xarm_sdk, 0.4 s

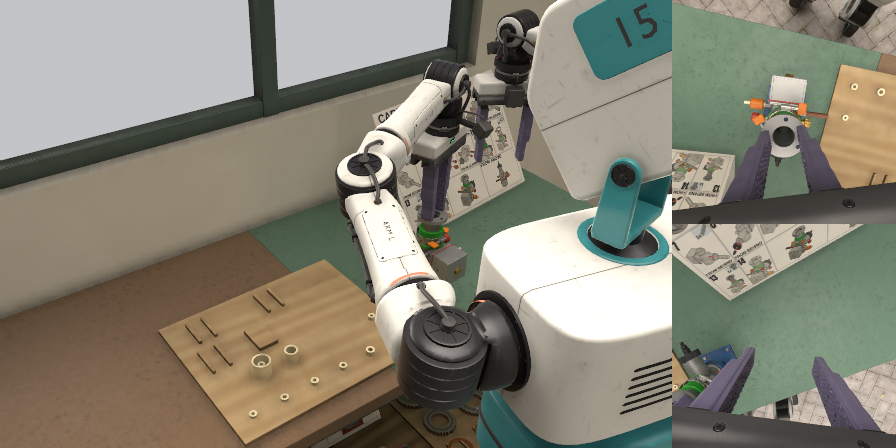R 620 -211 250, 1 0 -100, -28 -96 0, 74. L 544 -24 205, 0 0 -100, -57 82 0, 34. Base. Camera -437 557 914, 78 -30 -55, -36 -93 1
right.set_servo_cartesian([619.8, -210.6, 249.9, 180.0, -0.4, -16.4])
right.set_gripper_position(492)
left.set_servo_cartesian([543.6, -24.2, 205.2, -179.9, 0.2, -145.3])
left.set_gripper_position(225)
base.move(0.0, 0.0, 0.0)

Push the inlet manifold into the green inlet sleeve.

right.set_servo_cartesian([621.5, -211.0, 249.0, 180.0, -0.3, -16.4])
left.set_servo_cartesian([545.0, -24.7, 204.2, -180.1, 0.0, -145.4])
base.move(0.1, -0.1, 0.0)
